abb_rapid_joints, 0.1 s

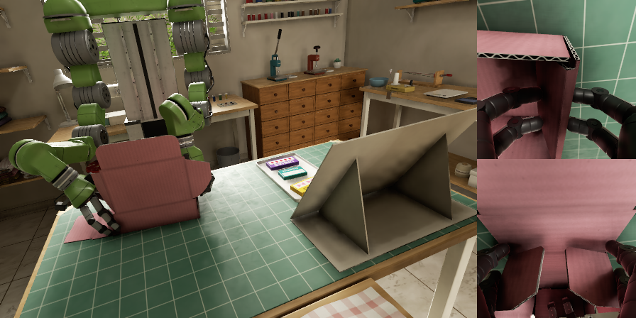R joints 9 -2 31 79 163 140 -48, 493 -122 23, 3 57 -82, -100 5 0, 111, tips 18 -62 145, 18 65 146, -18 80 144, -18 -79 144. L joints -16 -16 52 78 131 125 60, 506 100 35, 25 2 -97, 1 100 3, 25, tips 19 19 130, 18 -22 131, -18 -22 131, -18 19 130. Torso joints 738. Base. Camera 1206 88 453, -89 19 -41, 25 96 -9
T_ROB_R: MoveAbsJ [9.5,-1.6,30.9,79.1,163.2,139.7,-47.9], vmax, fine, tool0;
T_ROB_R: g_MoveTo 111.2;
T_ROB_R: Set_thumb [18.4,-62.1,144.9];
T_ROB_R: Set_index [18.4,65.1,145.8];
T_ROB_R: Set_middle [-18.4,79.9,144.2];
T_ROB_R: Set_ring [-18.4,-79.0,144.4];
T_ROB_L: MoveAbsJ [-16.0,-15.8,51.9,77.8,130.9,124.8,59.7], vmax, fine, tool0;
T_ROB_L: g_MoveTo 25.4;
T_ROB_L: Set_thumb [18.9,19.4,130.2];
T_ROB_L: Set_index [18.4,-21.9,130.8];
T_ROB_L: Set_middle [-18.4,-22.3,131.3];
T_ROB_L: Set_ring [-18.4,19.0,130.3];
Set_torso [738.2];
Set_base [0.0,0.0,0.0];

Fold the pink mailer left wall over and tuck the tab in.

T_ROB_R: MoveAbsJ [9.5,-1.7,30.1,79.2,164.3,138.0,-47.2], vmax, fine, tool0;
T_ROB_R: g_MoveTo 95.8;
T_ROB_R: Set_thumb [18.3,-54.1,150.9];
T_ROB_R: Set_index [18.4,55.1,148.8];
T_ROB_R: Set_middle [-18.4,78.1,144.1];
T_ROB_R: Set_ring [-18.4,-77.6,145.0];
T_ROB_L: MoveAbsJ [-18.8,-22.1,47.1,91.1,133.5,110.2,72.9], vmax, fine, tool0;
T_ROB_L: g_MoveTo 23.2;
T_ROB_L: Set_thumb [18.9,19.6,130.2];
T_ROB_L: Set_index [18.4,-18.9,129.8];
T_ROB_L: Set_middle [-18.4,-19.0,130.6];
T_ROB_L: Set_ring [-18.4,19.3,130.4];
Set_base [-0.1,0.0,0.0];
